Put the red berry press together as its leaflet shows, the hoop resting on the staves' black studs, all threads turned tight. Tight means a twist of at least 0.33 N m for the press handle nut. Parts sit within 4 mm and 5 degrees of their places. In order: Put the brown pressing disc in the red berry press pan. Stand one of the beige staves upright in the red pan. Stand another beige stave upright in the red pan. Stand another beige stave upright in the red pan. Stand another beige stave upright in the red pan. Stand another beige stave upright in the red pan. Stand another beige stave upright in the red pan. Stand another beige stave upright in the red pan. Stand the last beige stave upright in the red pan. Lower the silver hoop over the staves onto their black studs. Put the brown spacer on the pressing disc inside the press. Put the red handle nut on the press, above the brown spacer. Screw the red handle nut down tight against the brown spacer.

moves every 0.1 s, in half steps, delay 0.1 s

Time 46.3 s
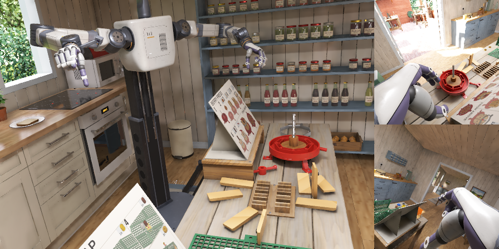C519 R414539503529574439504436424072t515488623i515606624m506543575r490540566l479539560e345511612 L583580677480586454419512557053t515487624i524419626m507419625r490460566l479461560e556540795

B507486534
B508483541
B510479547
B510476552
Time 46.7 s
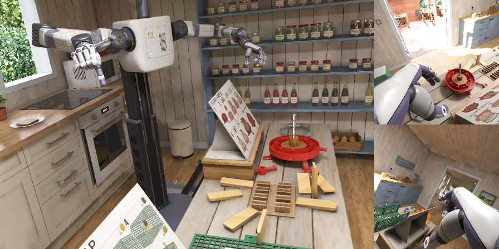C519 R433539495534574442511436424072t515488623i515606624m506543575r490540566l479539560e353511598 L584580685485586452414512549053t515487624i524419626m507419625r490460566l479461560e546540800

B510472557
B511469562
B510465567
B509461572
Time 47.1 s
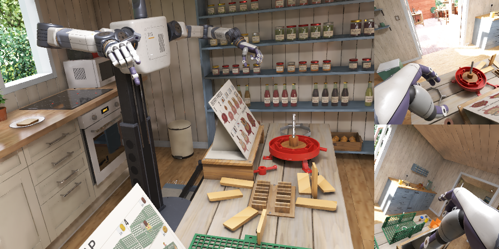C519 R465539487543574449523436427072t515488623i515606624m506543575r490540566l479539560e370511574 L583580699493586450407512534053t515487624i524419626m507419625r490460566l479461560e526540806

B508457575
B505454578
B503451581
B501449584
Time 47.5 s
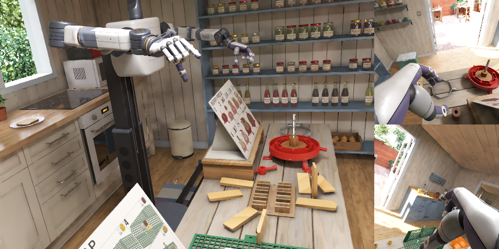C519 R505539482553574459539436434072t515488623i515606624m506543575r490540566l479539560e392511547 L574580715504586450402512513053t515487624i524419626m507419625r490460566l479461560e495539807

B497448586
B494447587
B491447587
B487448587
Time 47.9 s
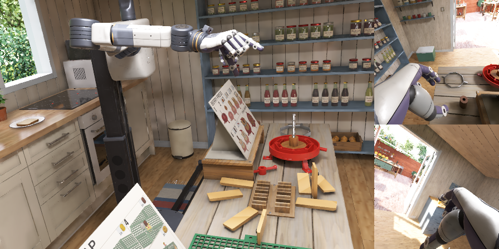C519 R546540488562574474554436446072t515488623i515606624m506543575r490540566l479539560e421511522 L554580730516586452401512488053t515487624i524419626m507419625r490460566l479461560e455539800

B484450586
B481452585
B479455583
B477457582
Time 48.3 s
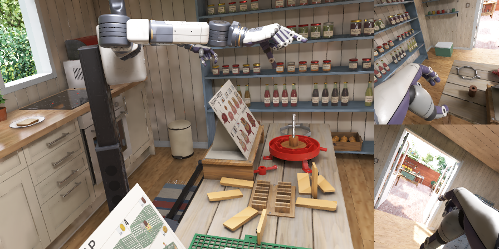C519 R578540504566574490566436461072t515488623i515606624m506543575r490540566l479539560e449511506 L525580741528586458408512463053t515487624i524419626m507419625r490460566l479461560e412539784

B476462578
B475465576
B475469572
B475473569
